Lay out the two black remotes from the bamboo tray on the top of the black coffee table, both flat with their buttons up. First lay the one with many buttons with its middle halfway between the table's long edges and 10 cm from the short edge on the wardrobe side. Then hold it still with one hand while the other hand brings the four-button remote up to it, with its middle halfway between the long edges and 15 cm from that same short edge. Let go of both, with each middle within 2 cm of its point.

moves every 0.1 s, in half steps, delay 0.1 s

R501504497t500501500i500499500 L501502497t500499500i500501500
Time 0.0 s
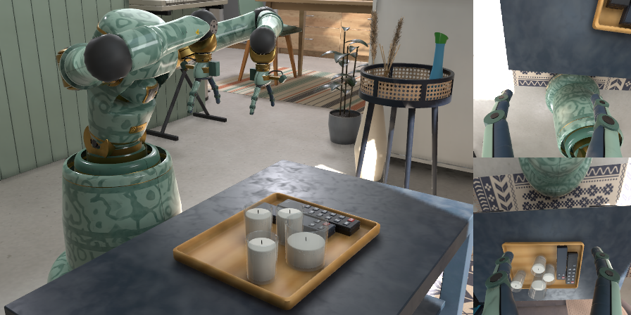C519 R482575545500600500559500581083t500451596i500549597e444542495 L517590593500600500441500419083t500550596i500451597e522543654

R505506490497496497500t500509500i500488500 L500510481499500496500t500490500i500512500
R510514478490490495500t500512500 L501524456499502490500t500488500
R515520466483484493500t500511500i500489500 L500536431500504485500t500489500i500511500
R519524459480478489500t500505500i500499500 L501544414498504480500t500492499i500510499
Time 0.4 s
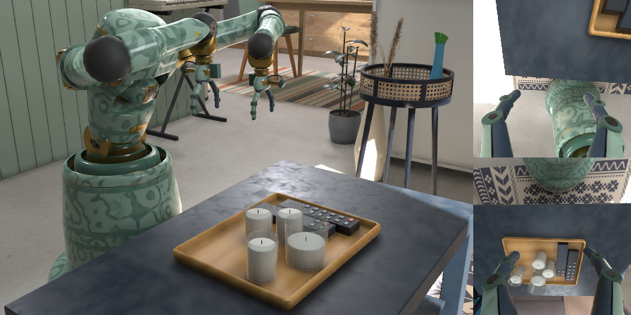C519 R484577542503600494555503584068t500460597i500538597e444543495 L517593587505600500440503420068t500540597i500461597e524542649

R519524461482478489500t500511501i500481500 L501544416498504480500t500494500i500504500
R515522468485482492500t500499500i500497500 L500536431499502484500t500495500i500504500
R513518473486486494500t500499499i500499499 L500532439498502486500t500499501i500510500
R514518471485486492500t500496499 L501534437498504486500t500505500i500501500e513566446
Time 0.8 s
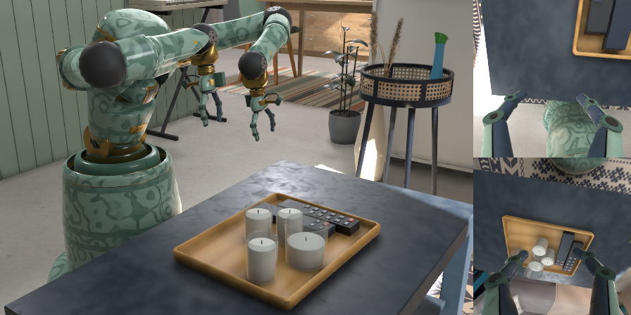C519 R487581534512598482542511590052t500466597i500529598e442545494 L517601570519598499440511421054t500532597i500467597e529541628

R518524463482482489500t500501499 L502542426499504484500t500499500i500501500e512610444
R522526457480478489500 L511554419498502480500t500499500i500497500e496598432
R520526456477476488500 L518564423498502480500t500496500e486566435
R519530454477476488500 L524568436497504484500e486542448
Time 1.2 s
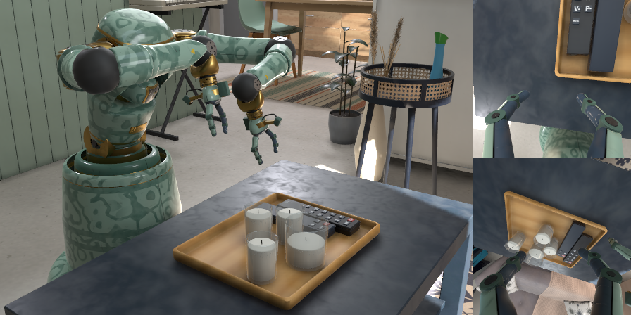C519 R492586525523593471529522593058t500465596i500534597e439547492 L519611554532595497440518422052t500533597i500470597e531559613

R522530456477476488500 L525556459498504488500
R522528456477476488500 L520538477500502492500
R522528456477476488500 L513522488
R522528456477476488500 L505512496
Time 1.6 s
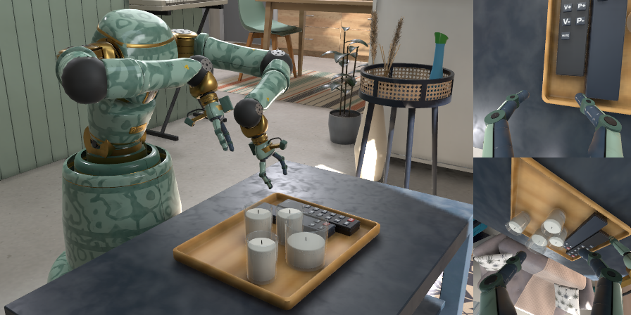C519 R496592515538584461515536592058t500466596i500534597e435551490 L524621546540592496440523423051t500531597i500469597e528567604

R522528456477478488500 L504506499
R521526458479480488500
R515522468484482490500
R510516478490488495500
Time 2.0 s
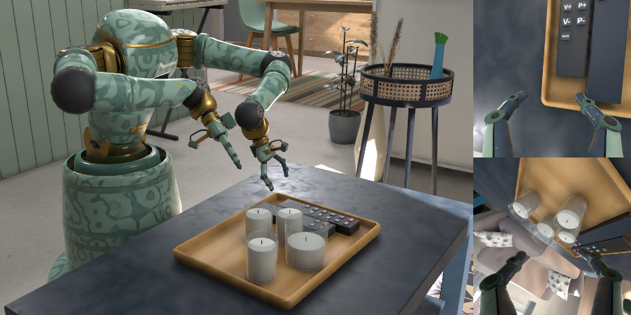C519 R501597506553573456504549587058t500466596i500534597e430555489 L525622546540592496440523424051t500531597i500469597e528568604

R507510489
L501504497
R502502499500500500500
hold
hold
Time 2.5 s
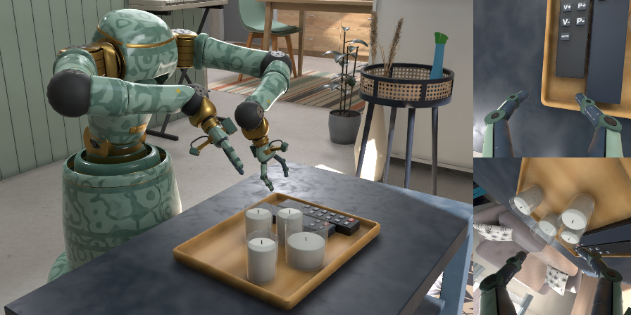C519 R502598504555571456501552585058t500466596i500534597e428556488 L524622546540592496440523424051t500531597i500469597e528568604

hold
R504506499 L502506499
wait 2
L503504497
hold
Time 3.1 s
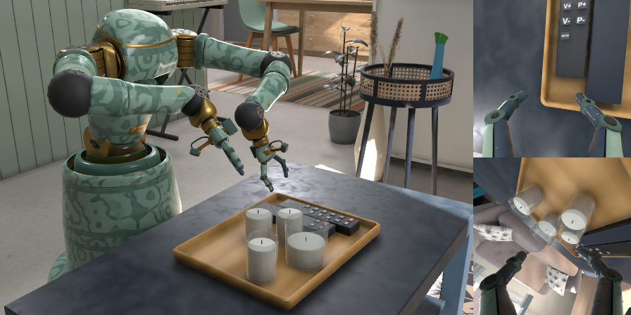C519 R502598504555571456501552585058t500466596i500534597e428556488 L525622546540592496440523424051t500531597i500469597e528568604

R502504499498498501500
R502502499483478514500e498480501 L502518499
R502502499462450533500 L503540497e495528506
R502502499448434543500 L501546491498500501500e490544503
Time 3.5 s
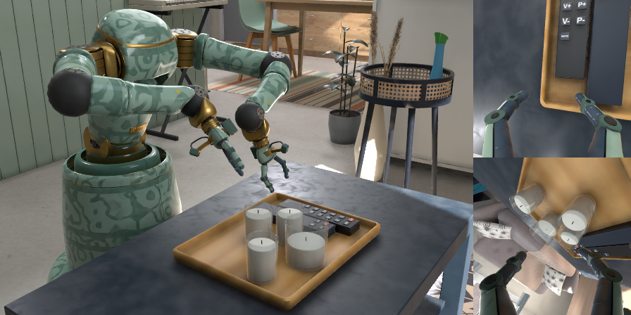C519 R502598504556571456493557582058t500466596i500534597e429555488 L525624545540592496440523424051t500531597i500469597e528569604

R502504499445430546500 L497540484e487542500
R502504499445430546500 L495528478497500503500e489534497
R504502499445428546500 L499516475494500506500e490526501
R504502501445428546500 L511510474486500510500e497518509
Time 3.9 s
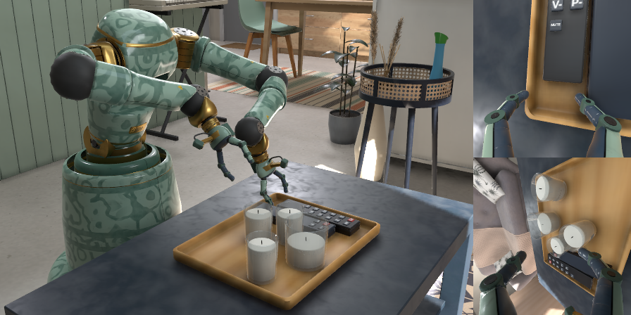C519 R502598504555571456439570536058t500466596i500534597e431548489 L524631542539592494439521423051t500531597i500469597e525578603

R502504499446430544500 L524510476480500517500
R502504499446430544500e499478504 L532510475482500516500
R502502499445430546500 L537508472485500511500
R502504499445430546500 L540506467490500507500
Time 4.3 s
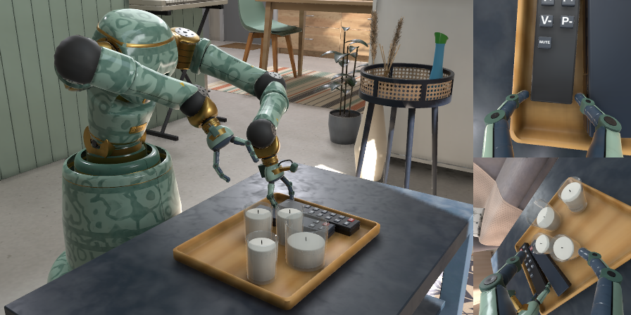C519 R502598504556571456417546468058t500466596i500534597e432542491 L528633537530594483438505422051t500531597i500469597e524581604

R502504499446430544500 L542504466
R502502499461450531500 L544502466
R502502499485480513500 L545502463
L541504464
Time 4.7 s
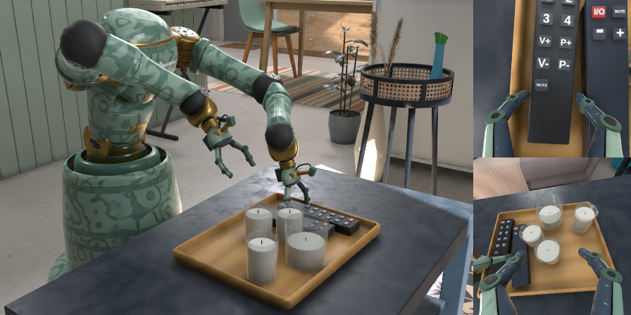C519 R502598504556570456437502423058t500466596i500534597e435535494 L537633530527594479438500421050t500531597i500470597e522581599

R501504497500500500500 L537504470
L525504480
hold
hold
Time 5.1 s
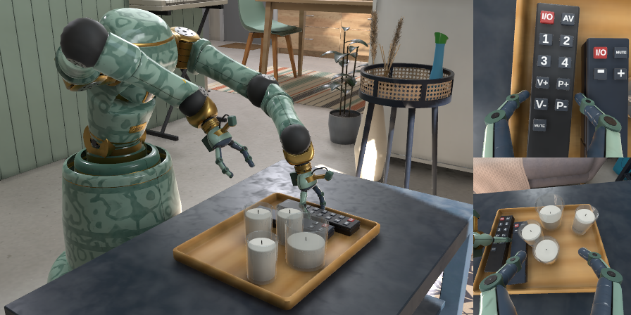C519 R502598504556570456438500421058t500466596i500534597e435535494 L544633524527594479438500421050t500531597i500470597e519581592

Li500502500
Lt500497500i500505500
hold
Li500505500
Lt500497500i500500499
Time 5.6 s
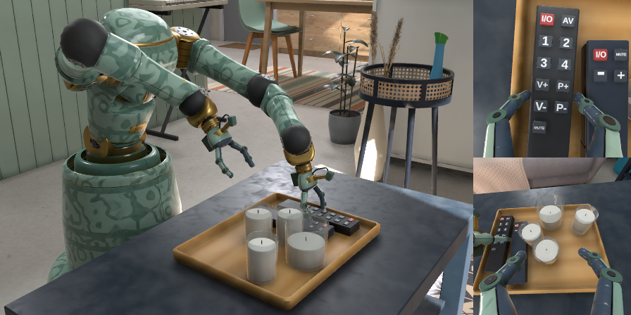C519 R502598504556570456438500422058t500466596i500534597e435535494 L544633524527594479438500421046t500529597i500472597e519580592

Li500499500
Lt500491499i500516497
Lt500475491i500538483
L503504497t500463480i500548463
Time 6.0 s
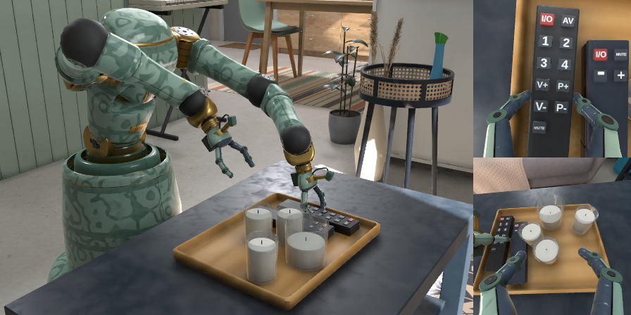C519 R502598504556570456438500422058t500466596i500534597e435535494 L544633524527594479438500421042t500527597i500474597e519581592

L503488497t500461477i500547460
L503464497t500461476i500548459
L512452511500496500500e529468527
L526454530500490500500e534466542
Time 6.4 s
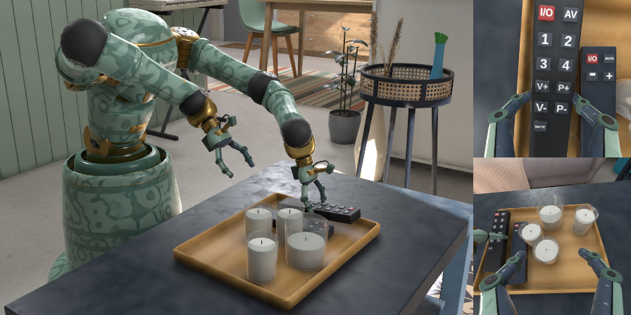C519 R502598504556570456438500422058t500466596i500534597e435535494 L545628524527594479438500421039t500525596i500475596e520579592

R515514514 L542472554500484500500
R531532534501498502500 L556492575500478500500
R547548550501494502500 L564506585500474500500
R554556561500494500500 L564506587500474500500
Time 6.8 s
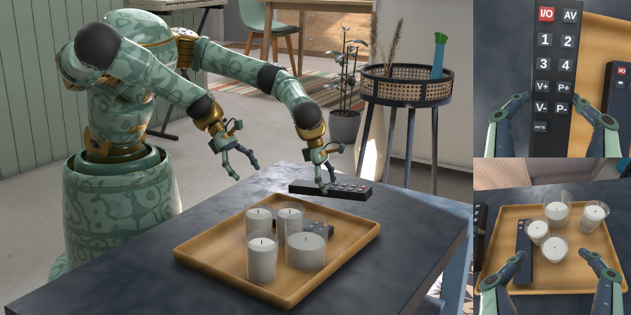C519 R506602509556571457439500421058t500466596i500534597e441537495 L554622539530594483450500413039t500525596i500475596e526575603

R556566560500494500500 L564506587501474502500e518488572
R553574555500494500500 L564506587501474502500e514486567
R538568534500494500500 L563510583502476499500e509490562
R521554512 L560518580502476499500e504496553
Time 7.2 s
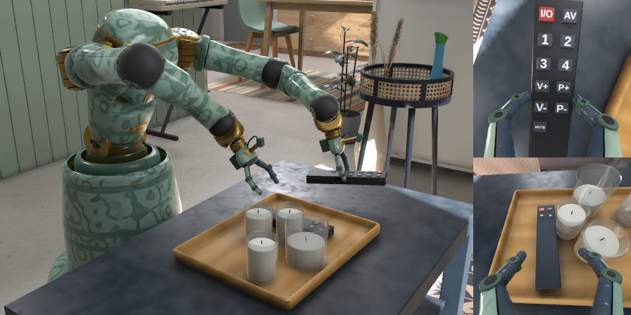C519 R518617522558571459443500418058t500466596i500534597e457547503 L568623559532594489469500405039t500525596i500475596e529574617

R509538501 L542534554500482500500e499506536
R503520497 L520552523e496514514
L508552504
R501506497 L503538497
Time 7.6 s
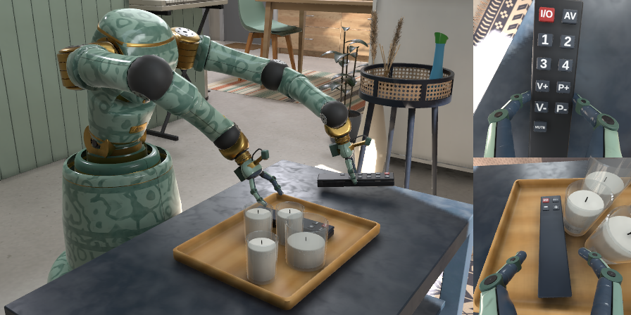C519 R519623523558571460444500417058t500466596i500534597e461553505 L575631569534594492478500402039t500525596i500475596e528576622

L501524497
hold
hold
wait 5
R505522494
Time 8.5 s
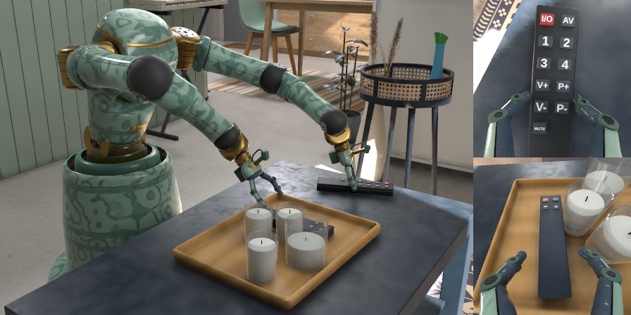C519 R519623523558571460443500417058t500466596i500534597e461554506 L575635569534594492478500402039t500525596i500475596e528578621

R508538493
R508540493
R505538496
R503532497
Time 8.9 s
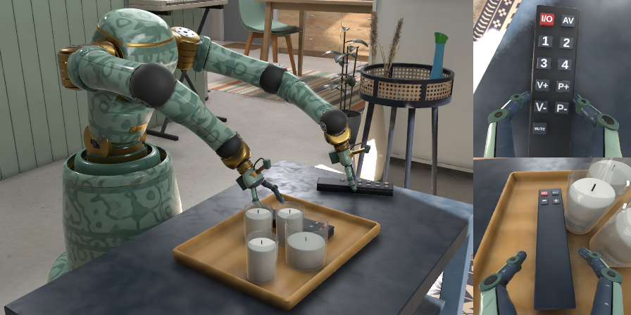C519 R520629522558571460443500418058t500466596i500534597e462558507 L575635569534594492478500402039t500525596i500475596e528579621

R501524497
R500516500
R502508499
hold
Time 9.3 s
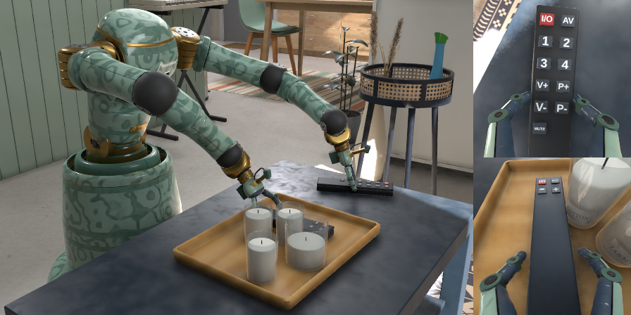C519 R520633522558571460443500418058t500466596i500534597e462562507 L575635569534594492478500402039t500525596i500475596e528578621

hold
Rt500506500i500495500
hold
Ri500495500
Ri500495500
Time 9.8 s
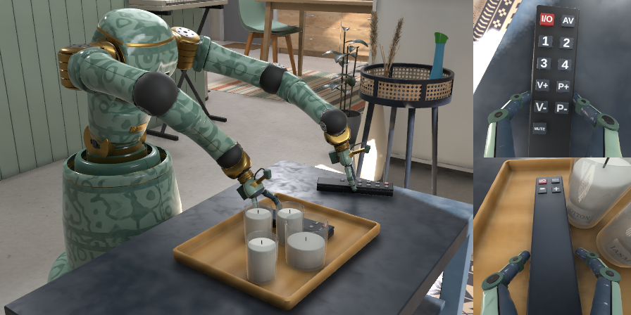C519 R521634522558571460443500418049t500471596i500531597e463562507 L575635569534594492478500402039t500525596i500475596e528578621

Ri500495500
Ri500495500
Rt500503500i500495500
Rt500505500i500501500
Rt500508499i500489498
